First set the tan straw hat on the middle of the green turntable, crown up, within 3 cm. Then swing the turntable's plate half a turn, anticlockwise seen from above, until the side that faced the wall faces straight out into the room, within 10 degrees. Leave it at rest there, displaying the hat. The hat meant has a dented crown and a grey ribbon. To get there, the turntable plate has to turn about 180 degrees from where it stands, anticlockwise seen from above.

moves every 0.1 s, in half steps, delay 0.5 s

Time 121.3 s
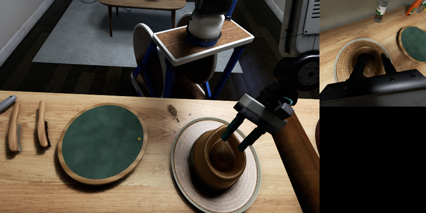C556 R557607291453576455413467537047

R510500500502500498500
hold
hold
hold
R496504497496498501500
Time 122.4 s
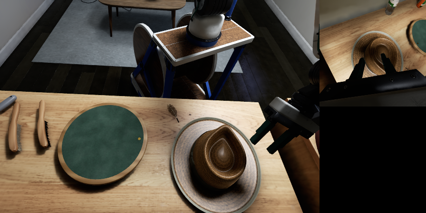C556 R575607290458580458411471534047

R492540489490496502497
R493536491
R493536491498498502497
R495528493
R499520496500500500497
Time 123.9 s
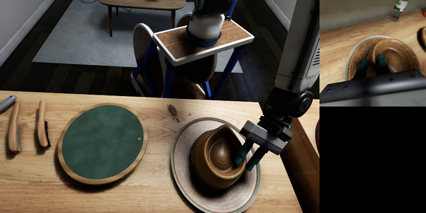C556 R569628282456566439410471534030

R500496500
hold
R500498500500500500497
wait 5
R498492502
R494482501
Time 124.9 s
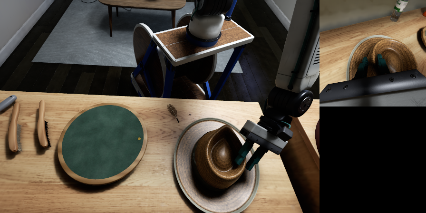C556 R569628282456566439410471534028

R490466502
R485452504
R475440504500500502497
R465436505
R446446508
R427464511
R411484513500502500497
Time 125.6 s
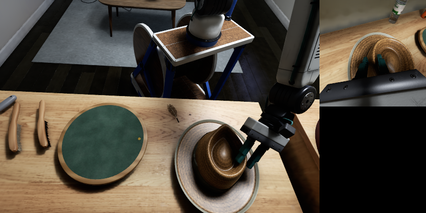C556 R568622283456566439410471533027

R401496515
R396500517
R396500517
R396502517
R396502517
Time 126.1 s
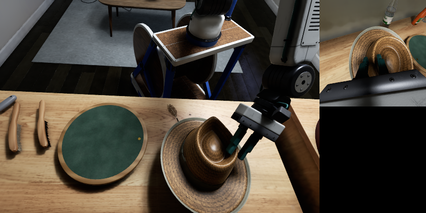C556 R553609285456566439410471534025

R396500517
R396500517500500502497
R398500517
R398502517
R397500515500502500500
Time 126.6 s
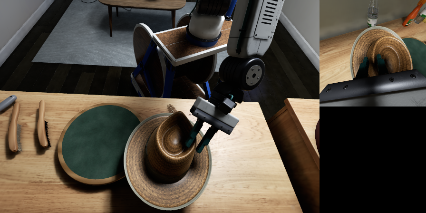C556 R525610289456566440410471534024

R397500515
R403500516
R413500515
R427500511
R444500510
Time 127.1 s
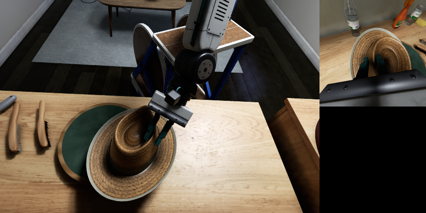C556 R496610294456566439410471534023

R463500506
R477500505
hold
R498498500500500502497
hold
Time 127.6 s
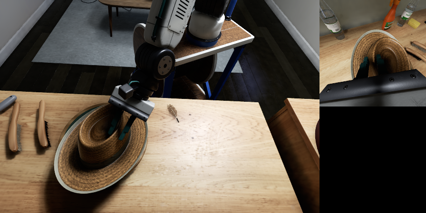C556 R472610297456566440411471534023

hold
hold
hold
hold
R500506500500500500490
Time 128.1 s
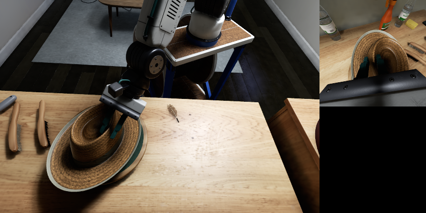C556 R468610298455566440411471534022

R500516500500500500490
R500524502500500500490
R500528502500500500491
R500526500500500500491
R500520500500500500531
R500510500
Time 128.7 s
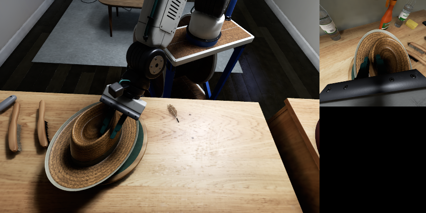C556 R468611298455566440411471534019

hold
hold
R500502500
hold
hold
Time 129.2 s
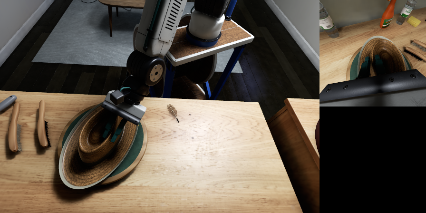C556 R468617298455566439411471534016

hold
R502492502
R503482505
R505466507
R509458509500502500460
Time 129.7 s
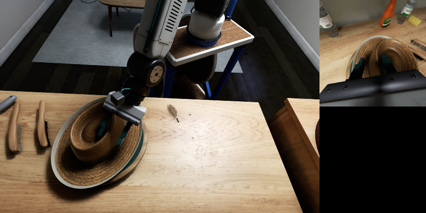C556 R468618298455566440411471534048

R528466512498502498460
R551486514495504493460
R569514512491510491500
R583538513490512488465
R587550513488514486500
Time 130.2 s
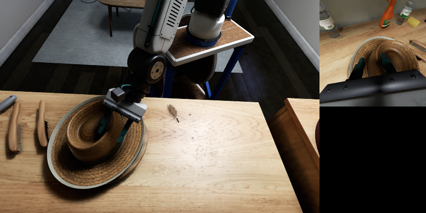C556 R468614299455566440411471534048

R581552512486516484500
R567554510486516486500
R551554508490516488500
R533552507491514491500
R519550505493512493500
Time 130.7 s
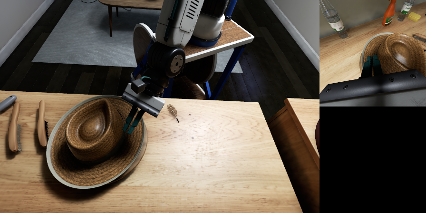C556 R484614302456566439412479542006

R510548503495510493500
R502546502497510493500
R498534502499508496500
R498522502
R498508502500502500500
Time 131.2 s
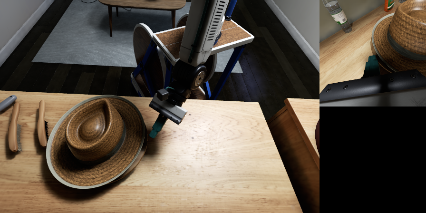C556 R500628305454564438418495556000

R498502500
hold
hold
R494500501
R486502502
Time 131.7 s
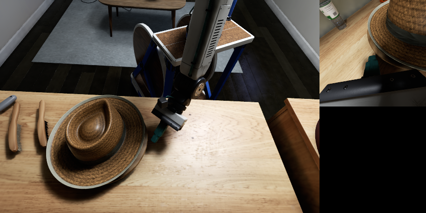C556 R501639306452564440422500563000

R481504503
R481506503
R486510502
R490510500
R495508505502498498500
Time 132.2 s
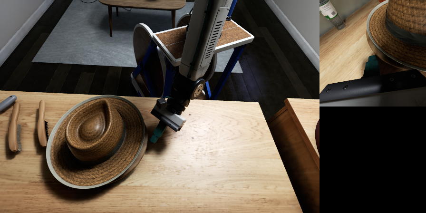C556 R500639306452564441422500563000

R498508512
R499508522502496498500
R497508532505492497500
R494508542505490497500
R491508549505488497500
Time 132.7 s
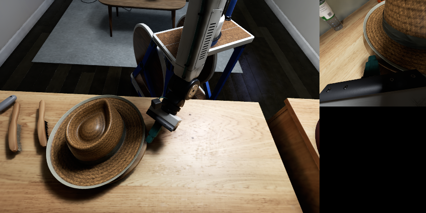C556 R496640306452564440422500563000

R486510552505488497500
R481510556505486497500
R477508557504486499500
R474510555504486499500
R468510552504484499500
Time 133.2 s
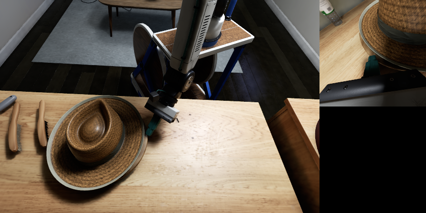C556 R496641314458566438418500557000

R464508549504484499500
R459508546502486498500
R455508544502484498500
R452508539502484498500
R448508535502484498500
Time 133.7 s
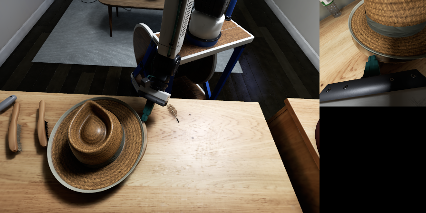C556 R491641329467569435411500545000

R443508530500484498500
R440506525500484498500
R435506518500484500500
R433506514500484500500
R432506508500482500500
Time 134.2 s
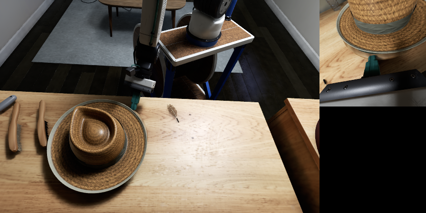C556 R479641341478570432405500531000

R433506502500482500500
R434504498500484500500
R434504492500484500500
R438504484500482502500
R440504481500482502500
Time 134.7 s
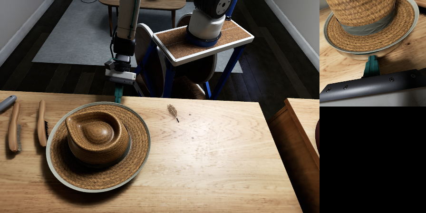C556 R462641347489569429401500515000

R443502475500482500500
R446502470500482500500
R449502466500482500500
R451502462500482500500
R458502459500482500500
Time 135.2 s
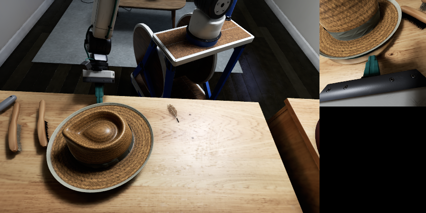C556 R444642346501569427400500498000

R466502460500484500500
R473502466500486500500
R480500471500490500500
R487500478500492502500
R494500485
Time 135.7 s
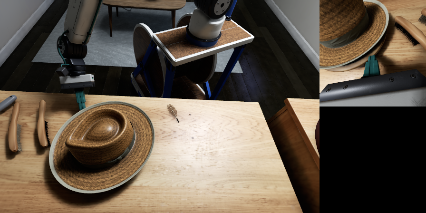C556 R430642338514569429402500481000

R499500492500498500500
hold
hold
hold
R498496500
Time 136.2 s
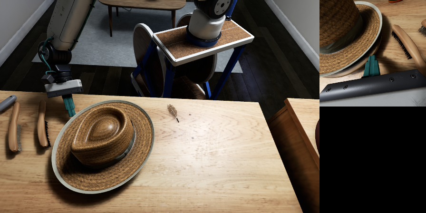C556 R423642330521569431404500471000

R493490505
R485484518
R479478533
R481468544
R486456552500500500540
R489442561500500500540
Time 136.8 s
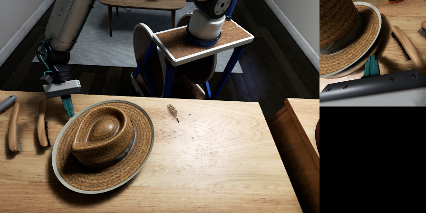C556 R423641330522569431405500470000

R488434567500500500540
R492436566500500500540
R491442557500500500540
R493452547500498500540
R495464536500498500540
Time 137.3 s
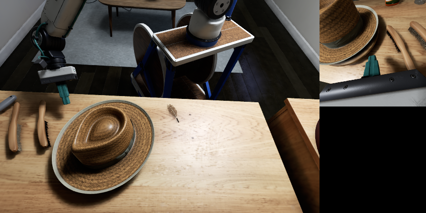C556 R418632341522569431404500470000

R496474524500500500536
R498486514
R499494508
hold
hold
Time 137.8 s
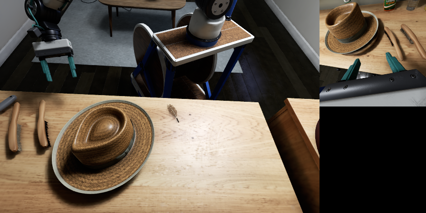C556 R416617357522569430405500470084

hold
hold
hold
hold
hold
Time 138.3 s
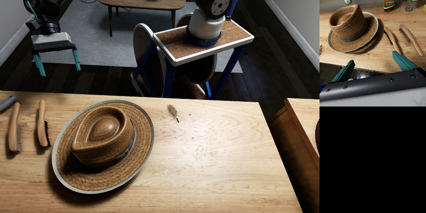C556 R415614359521569430404500470110

hold
hold
hold
hold
hold
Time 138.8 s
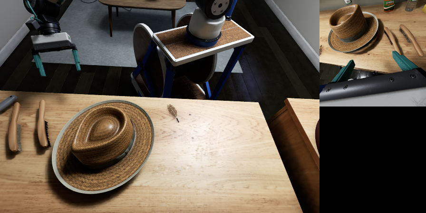C556 R415614359521569430405500470110

hold
hold
hold
hold
hold
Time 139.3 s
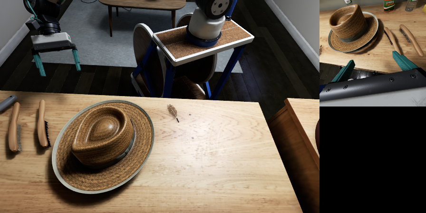C556 R415614359521569430405500470110

done
